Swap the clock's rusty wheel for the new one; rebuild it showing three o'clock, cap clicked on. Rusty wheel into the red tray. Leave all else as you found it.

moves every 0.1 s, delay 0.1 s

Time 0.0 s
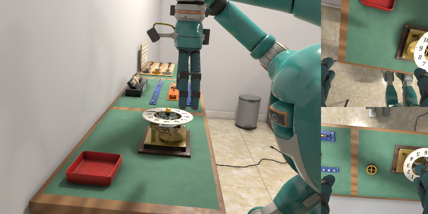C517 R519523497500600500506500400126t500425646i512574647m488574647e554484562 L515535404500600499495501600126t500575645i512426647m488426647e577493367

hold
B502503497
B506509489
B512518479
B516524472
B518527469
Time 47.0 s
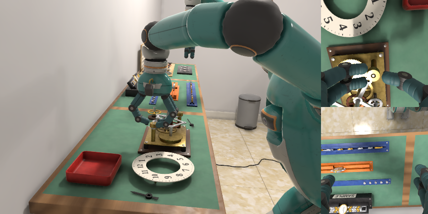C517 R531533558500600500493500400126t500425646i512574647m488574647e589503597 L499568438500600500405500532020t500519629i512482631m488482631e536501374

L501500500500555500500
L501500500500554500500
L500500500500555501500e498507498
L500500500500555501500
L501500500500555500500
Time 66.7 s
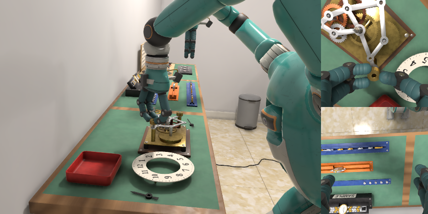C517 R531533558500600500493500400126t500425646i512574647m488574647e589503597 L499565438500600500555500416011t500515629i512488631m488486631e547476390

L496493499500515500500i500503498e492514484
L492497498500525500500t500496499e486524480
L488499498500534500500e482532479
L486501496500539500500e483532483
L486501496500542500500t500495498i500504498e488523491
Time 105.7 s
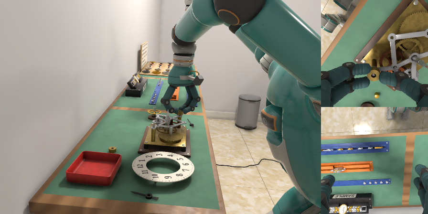C517 R531533558500600500493500400126t500425646i512574647m488574647e589503597 L518567465500600500422500438011t500515629i512487631m488486632e536487396

L500500500500443499500
L499500500500445499500
L500500500500458500500e512483513
L500500500500472500500e520475520
L499500500500486500500i500504498m500507496
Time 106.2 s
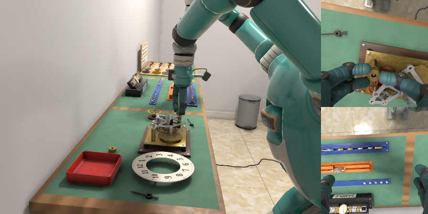C517 R531533558499600500493500400126t500425646i512574647m488574647e589503597 L519567465500600500509500400011t500515629i512487631m488486632e542479401

Le506493507
L499500499500499500500
hold
hold
L499497499
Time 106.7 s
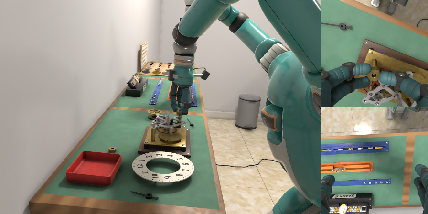C517 R531533558499600500493500400126t500425646i512574647m488574647e589503597 L519567465500600500523500403011t500515629i512487631m488486632e546474405

L499494500
L499491500500501500500
L499489500500502500500e499503493
L499491503500509500500e493508492
L500496507500517500500e487513494
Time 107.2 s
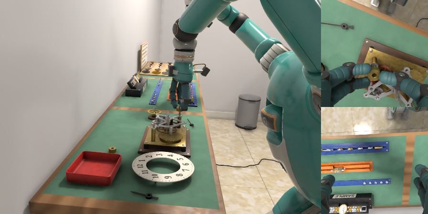C517 R531533558500600500493500400126t500425646i512574647m488574647e589503597 L519564465499600500522500402011t500515629i512487631m488487631e547474404

L500498512500527500500e484516498
L500501515500536500500
L499502517500541500500
L500503518500543500500
L499504518500543501500
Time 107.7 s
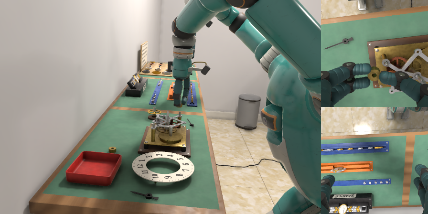C517 R531533558500600500493500400126t500425646i512574647m488574647e589503597 L518563472500600500467500406011t500515629i512487631m488487631e539482404

L499505517500543501500
L500506518500543501500
L500506518500544501500
L499506518500544500500
L499507518501544500500e493513514
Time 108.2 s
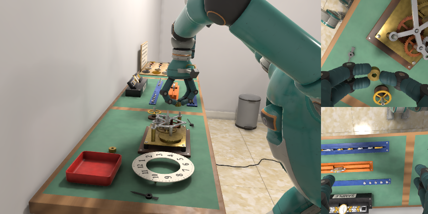C517 R531533558500600500493500400126t500425646i512574647m488574647e589503597 L518566482499600500408499460011t500515629i512487631m488487631e533490411

L499508518501543501500e494513514
L500508518501543501500t500497499m500507495
L499508518500543501500
L499509518500544501500
L499511518501544500500
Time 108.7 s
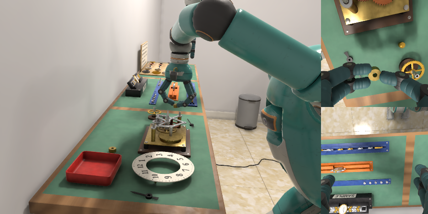C517 R531533558500600500493500400126t500425646i512574647m488574647e589503597 L517570492499600501409499541011t500516630i512488630m488487630e529499419

L499512517501544500500
L500514517501541501500t500495497i500501499m500505497
L500516516500537501500
L500518511500528501500e498514513
L500518507501519500500e498511508
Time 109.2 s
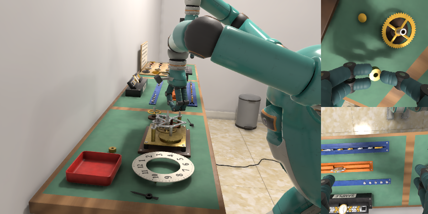C517 R531533558500600500493500400126t500425646i512574647m488574647e589503597 L517577501500600501465499594011t500517630i512488630m488488630e526510427

L500517503501510500500
L500514501
L500508500
hold
L500503500499500500500
